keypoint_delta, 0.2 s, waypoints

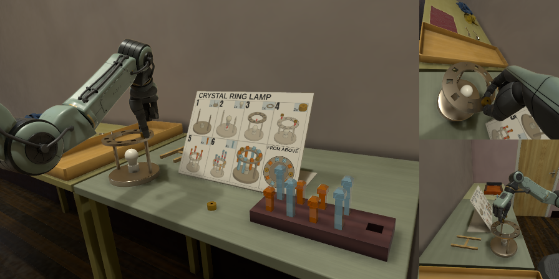R -226 237 919, 0 100 0, -14 0 99, 7, tips 13 38 149, 27 73 150, 9 54 84, -13 50 75. Base. Camera 397, -3 29 96, 100 9 0

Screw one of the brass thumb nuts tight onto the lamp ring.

R500500500498500506500500493t509509497i497491497m500500499r500500500 B500500500
